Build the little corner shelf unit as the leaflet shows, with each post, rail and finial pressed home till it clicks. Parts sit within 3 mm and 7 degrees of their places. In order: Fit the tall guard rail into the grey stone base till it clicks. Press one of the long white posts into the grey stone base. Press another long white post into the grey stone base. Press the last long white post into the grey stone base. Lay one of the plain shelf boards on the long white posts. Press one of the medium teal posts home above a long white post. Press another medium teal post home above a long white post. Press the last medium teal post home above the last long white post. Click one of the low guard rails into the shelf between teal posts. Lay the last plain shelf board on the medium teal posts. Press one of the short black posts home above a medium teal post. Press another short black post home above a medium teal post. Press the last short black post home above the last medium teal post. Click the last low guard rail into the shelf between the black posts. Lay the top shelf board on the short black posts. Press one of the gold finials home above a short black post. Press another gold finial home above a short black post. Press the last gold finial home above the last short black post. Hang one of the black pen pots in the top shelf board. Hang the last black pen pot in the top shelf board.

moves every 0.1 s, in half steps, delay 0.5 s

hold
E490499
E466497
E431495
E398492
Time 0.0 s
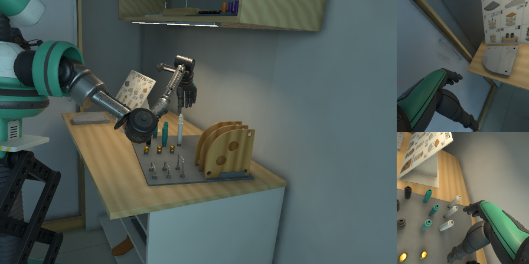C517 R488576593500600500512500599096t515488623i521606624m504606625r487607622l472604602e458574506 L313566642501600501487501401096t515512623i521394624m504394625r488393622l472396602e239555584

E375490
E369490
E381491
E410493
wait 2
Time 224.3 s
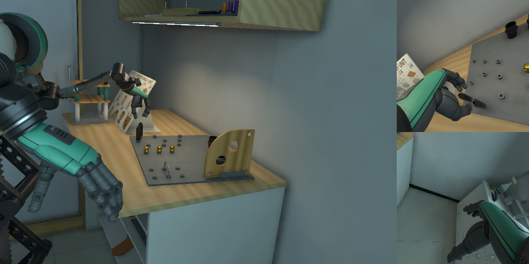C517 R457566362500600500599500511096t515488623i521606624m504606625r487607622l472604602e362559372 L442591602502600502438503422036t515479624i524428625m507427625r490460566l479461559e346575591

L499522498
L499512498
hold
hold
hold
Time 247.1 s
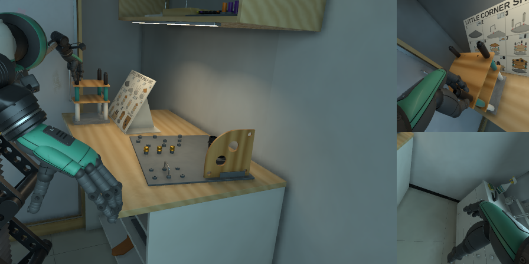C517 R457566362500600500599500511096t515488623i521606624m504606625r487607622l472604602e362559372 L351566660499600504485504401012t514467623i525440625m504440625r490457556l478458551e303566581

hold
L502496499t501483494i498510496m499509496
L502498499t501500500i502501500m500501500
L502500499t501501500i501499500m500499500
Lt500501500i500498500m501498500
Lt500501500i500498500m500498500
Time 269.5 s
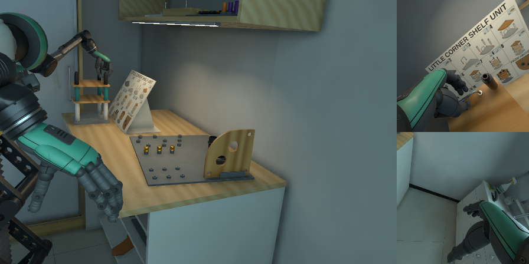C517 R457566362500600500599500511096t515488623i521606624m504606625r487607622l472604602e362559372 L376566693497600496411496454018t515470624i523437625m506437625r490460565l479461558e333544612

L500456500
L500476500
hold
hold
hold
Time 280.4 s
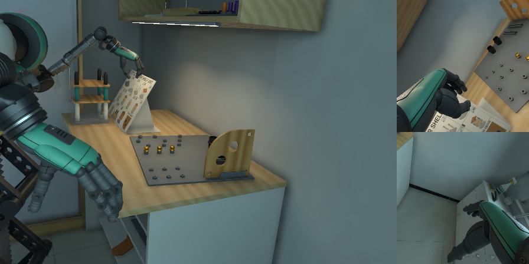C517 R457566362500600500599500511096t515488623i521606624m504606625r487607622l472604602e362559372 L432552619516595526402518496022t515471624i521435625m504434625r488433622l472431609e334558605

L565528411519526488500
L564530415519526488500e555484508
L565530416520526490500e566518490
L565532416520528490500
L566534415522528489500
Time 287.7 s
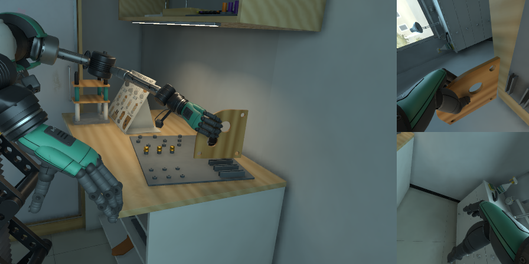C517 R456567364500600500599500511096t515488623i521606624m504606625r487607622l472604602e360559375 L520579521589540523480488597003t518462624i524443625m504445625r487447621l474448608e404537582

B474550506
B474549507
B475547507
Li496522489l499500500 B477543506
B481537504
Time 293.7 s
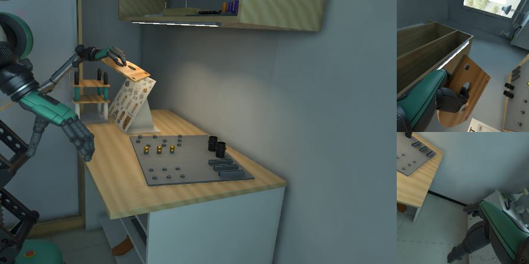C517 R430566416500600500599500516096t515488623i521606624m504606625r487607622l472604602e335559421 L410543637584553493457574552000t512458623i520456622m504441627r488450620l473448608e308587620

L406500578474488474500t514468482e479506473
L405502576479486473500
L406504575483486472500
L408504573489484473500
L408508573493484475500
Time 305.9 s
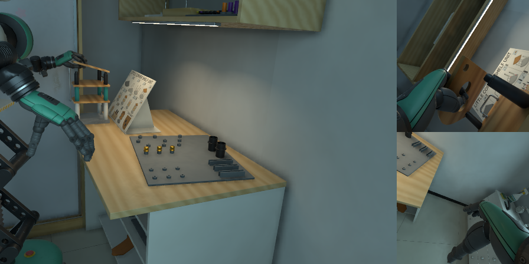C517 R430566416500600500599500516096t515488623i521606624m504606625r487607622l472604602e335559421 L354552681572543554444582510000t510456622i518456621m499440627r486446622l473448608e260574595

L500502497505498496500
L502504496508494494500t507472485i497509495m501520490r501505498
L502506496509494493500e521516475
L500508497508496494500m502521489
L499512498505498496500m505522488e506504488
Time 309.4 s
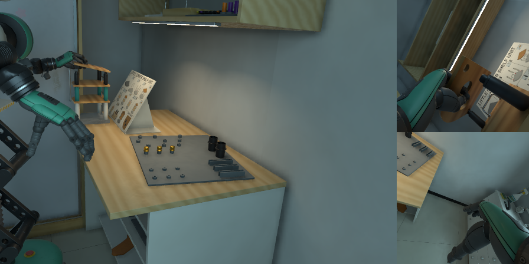C517 R430566416500600500599500516096t515488623i521606624m504606625r487607622l472604602e335559421 L354553681567538564445583509000t512456623i522457621m502439627r487447622l473448608e258572592

L498520501e498498494
L498522501e499500493
L498524501e496498495
L500524503m505524488e492494499
hold
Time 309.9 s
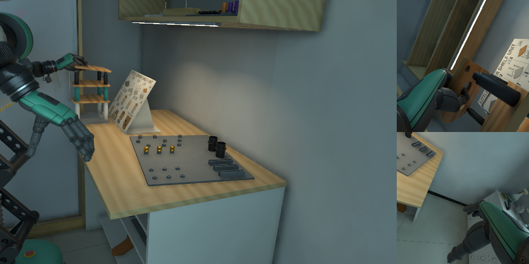C517 R430566416500600500599500516096t515488623i521606624m504606625r487607622l472604602e335559421 L354556681566536566445583510000t511457623i521458621m501439627r487447622l473448608e260574589

Lt506475487r501507497
L501514504
hold
hold
L501504507492500509500
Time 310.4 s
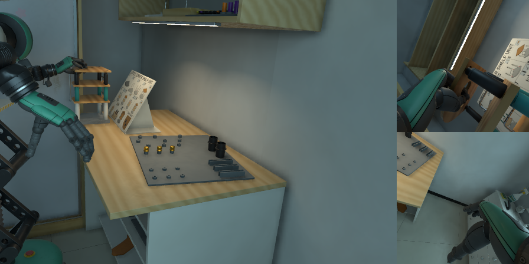C517 R430566415500600500599500516096t515488623i521606624m504606625r487607622l472604602e335559421 L354559681567533566447584511000t512455622i521457621m500436627r487445623l473448608e262575587

L502494509490500510500
L502484509489500509500
L502480506491500507500
L502478503
L503480500
L502486499
Lt505474487m503522489
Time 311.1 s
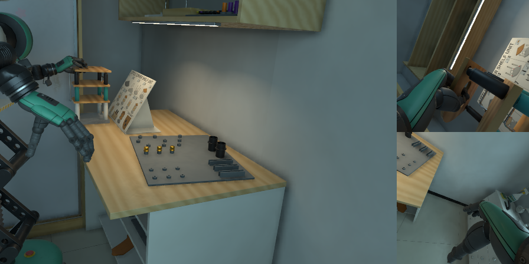C517 R430566415500600500599500516096t515488623i521606624m504606625r487607622l472604602e335559421 L354557681566536566445583509000t512455622i521457621m501437627r487446623l473448608e258572590

hold
hold
L497488500
L497478500
L500472500
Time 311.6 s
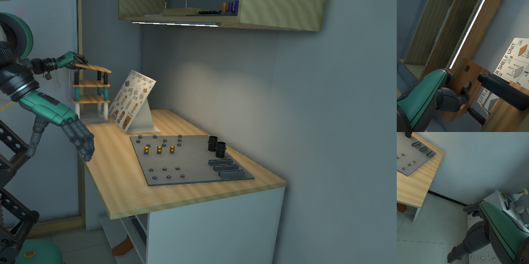C517 R430566416500600500599500516096t515488623i521606624m504606625r487607622l472604602e335559421 L355553682565540565443582507000t512456623i521458621m502439627r487446622l473448608e253566595

L502474499
L500482500
L500492500
L500498500
hold
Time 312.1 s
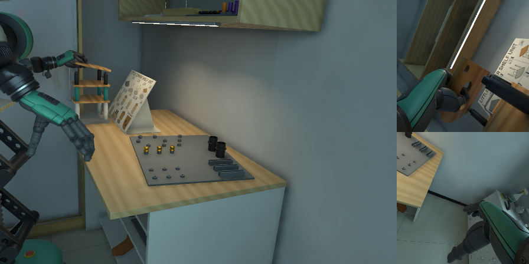C517 R430566416500600500599500516096t515488623i521606624m504606625r487607622l472604602e335559421 L354550682565540565443582507000t511456623i521458621m502439627r487447622l473448608e251564596

hold
hold
L497500502
L495498504 B501498500
L495498507 B502497499
L495498507 B502496499
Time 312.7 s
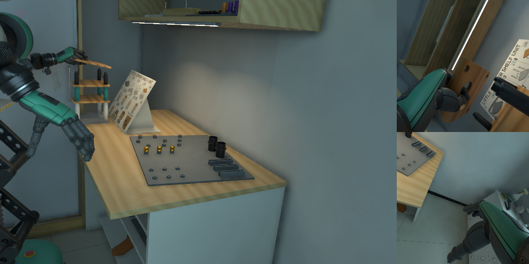C517 R430566416500600500599500516096t515488623i521606624m504606625r487607622l472604602e335559421 L354548682565540565443582507000t511456623i521458621m502439627r487447622l473448608e250562598

L493498508 B502495499
L489498512 B503493499
L487498513 B504493499
L488498514e501500504 B504492499
L488500517500498500500e501500504 B504491499
L485498520e501500504 B505490498
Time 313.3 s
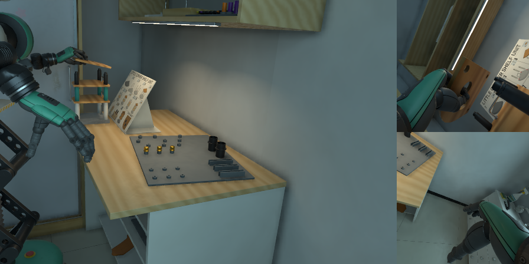C517 R431566414500600500599500516096t515488623i521606624m504606625r487607622l472604602e335559420 L354548682565540565442582507000t511456623i521458621m502439627r487447622l473448608e251563596

L482498519e504504505 B505489498
L482498522e504504505 B505488498
L480500524t504474487i498507496e505506506 B506487498
L479496525502498499500e505504506 B507487498
L479498528 B507486498
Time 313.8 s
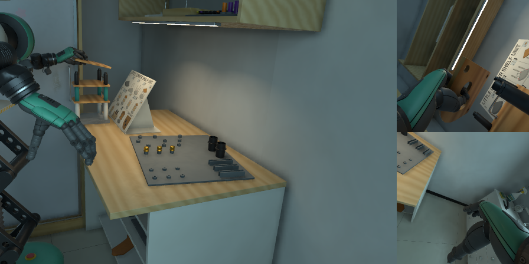C517 R433566410500600500599500515096t515488623i521606624m504606625r487607622l472604602e337559416 L354548682564540565442582506000t511456623i521458621m502439627r487447622l473448608e255563594

L479498528 B507486498
L474500529 B507485497
L476498527500498500500 B507485497
L476498530 B507484497
L476498530 B508484497
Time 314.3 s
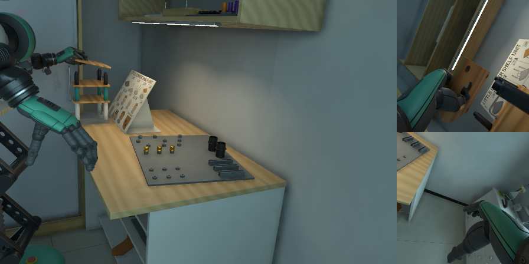C517 R436566403500600500599500514096t515488623i521606624m504606625r487607622l472604602e341559409 L354547682565540565443582507000t512456623i522458621m502440627r487447622l473448608e260564590

L474498532 B508484497
L474496532500498500500 B508484497
L474498532e500496516 B508483498
L472498532e500496516 B508483497
L473498530502498499500e503498516 B508483497
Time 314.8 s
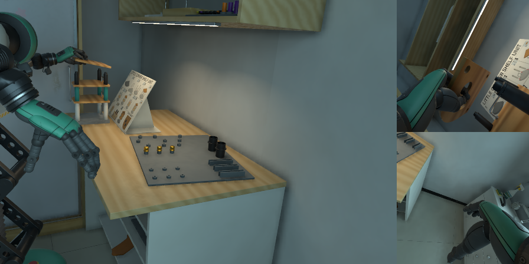C517 R439566394500600500599500513096t515488623i521606624m504606625r487607622l472604602e344559402 L354548682565540565443582507000t512457623i522458620m502440627r487447622l473448608e267565586

L475498532 B508483497
L473500533500498500500 B508483498
L474498531i497507496 B508484497
L475498529500498500500 B508484497
L475498529 B507485497
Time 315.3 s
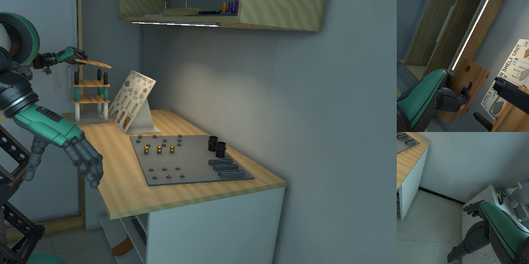C517 R443566385500600500599500512096t515488623i521606624m504606625r487607622l472604602e348559394 L354547682565540565443582507000t512457623i522458620m502440627r487447622l473448608e274565583

L478498530 B507485498
L477498528 B507485498
L477498528500498500500 B507485498
L479498524e500492516 B506487498
L480500523e499492514 B506488498
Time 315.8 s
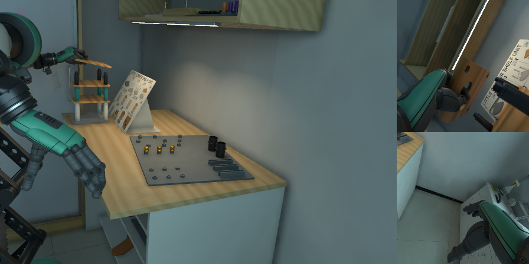C517 R447566377500600500599500511096t515488623i521606624m504606625r487607622l472604602e352559386 L354548682565540565443582507000t511457623i521458621m502440627r487447622l473448608e280564580

L480500523e502494514 B506488498
L483500523500498500500e505496514 B506488498
L483496520e503496513 B505489498
L486498518e503496513 B504491498
L485500516e504496510 B504492498
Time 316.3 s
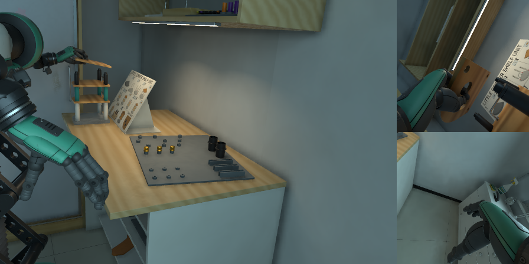C517 R450566369500600500599500511096t515488623i521606624m504606625r487607622l472604602e355559379 L354547682565540565443582507000t511456623i521458621m502440627r487447622l473448608e286563578

L486500515e504496510 B504492499
L489500515e502496509 B503493499
L492498509 B503494499
L493496507 B502496499
L493498507 B502496500
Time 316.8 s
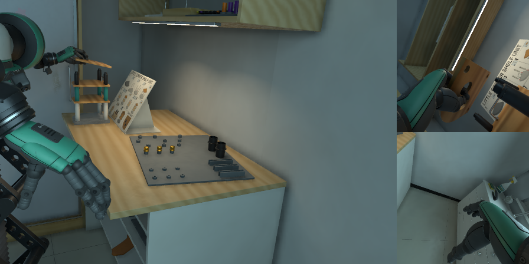C517 R452566363500600500599500510096t515488623i521606624m504606625r487607622l472604602e357559374 L354547682565540565443582507000t511456623i521458621m502440627r487447622l473448608e290562577

hold
L496500504 B501498500
hold
hold
L501498499
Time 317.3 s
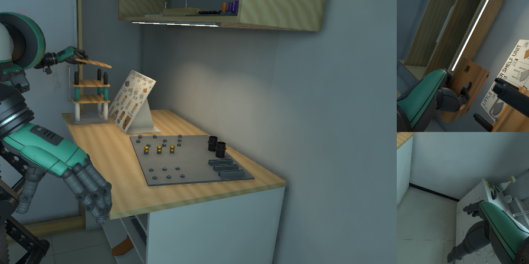C517 R453566361500600500600500510096t515488623i521606624m504606625r487607622l472604602e358559372 L354547682565540565443582507000t511456623i521458621m502440627r487447622l473448608e293561576

hold
hold
L497510497501502499500e511516498
L495520494502504496500e526530496
L495528494503504495500
L497524494503504495500
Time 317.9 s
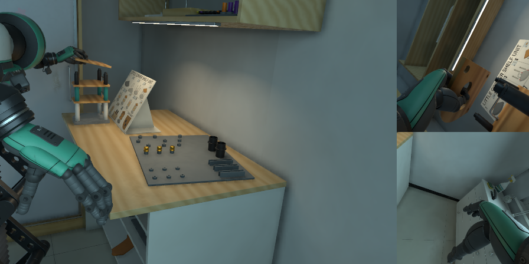C517 R453566360500600500600500510096t515488623i521606624m504606625r487607622l472604602e359559371 L354548682565540565443582506000t511456623i521458621m502440627r487447622l473448608e293561576

L499518496
L497506497
hold
hold
hold
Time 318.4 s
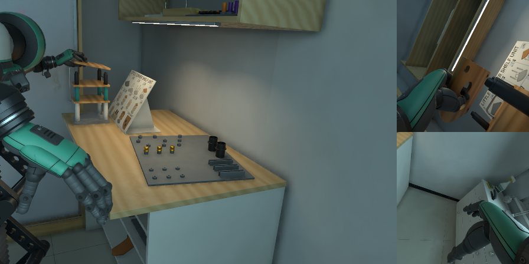C517 R453566360500600500600500510096t515488623i521606624m504606625r487607622l472604602e358559371 L354552680568537563445583509000t511457623i521458621m502440627r487447622l473448608e298566575

L500504500
L500508500
L500512500
L500510500t504473486i498507496m503520490r501507497
L499510499501500499500
L499512499502500496500
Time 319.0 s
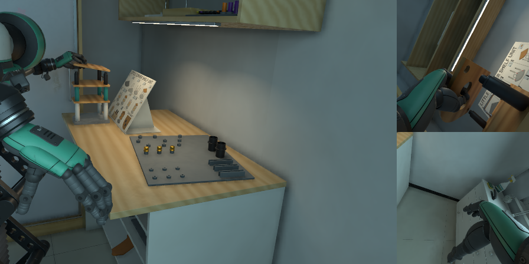C517 R453566360500600500600500510096t515488623i521606624m504606625r487607622l472604602e358559371 L353553680568537563446583510000t511457623i521458621m502440627r487447622l473448608e298567575

L497514500503500492500i499506496m506522489
L497514500506500489500
L497512500508498488500i499505497m505521489
L497514500506498489500t506473486i500503499m503520490
L497514500506500489500i501502500m502520490e530522500
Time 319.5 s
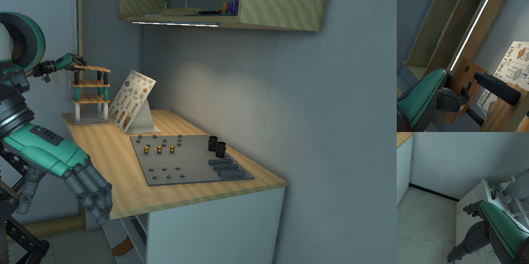C517 R453566360500600500600500510096t515488623i521606624m504606625r487607622l472604602e358559371 L353556680568536563446584510000t511456623i521458621m499440627r487448622l473448608e300569574

L497512500505500490500e531522502
Li501505497m505521489r501505498
L500504500i500506496m502520490
Li499507496
Li499508496m506521489
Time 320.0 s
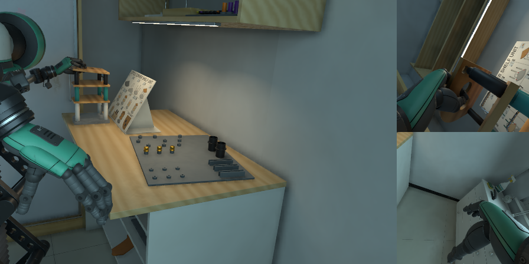C517 R453566360500600500600500510096t515488623i521606624m504606625r487607622l472604602e358559371 L353560680571526565454588515000t510457623i519457621m501440627r486447622l473448608e306574574

hold
Li498509495
L501500499500498500500i500505497m505521489
L504500499
L504500499500498500500
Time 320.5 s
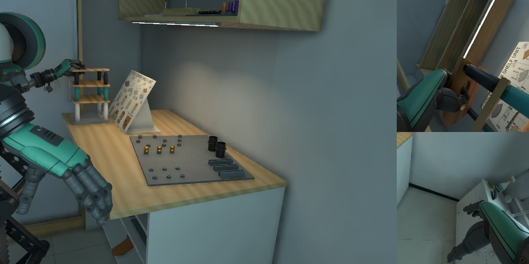C517 R453566360500600500600500510096t515488623i521606624m504606625r487607622l472604602e359559371 L353561680572523566457589516000t512457623i522458621m499441626r487450621l473448608e308576574

L504500499m504520489
L504502499
hold
L500500500m506521489
hold
